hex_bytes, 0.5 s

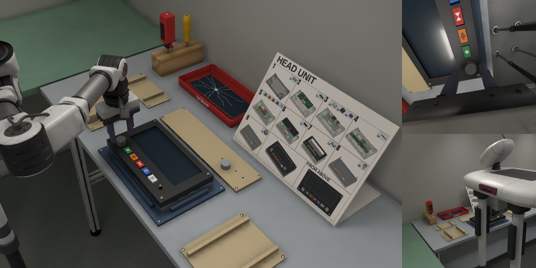R -221 861 999, 0 100 0, -81 1 -59, 46. Base. Camera 1804, 1 65 76, 100 -1 0

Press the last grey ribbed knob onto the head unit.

B364B278580080080094C800800800
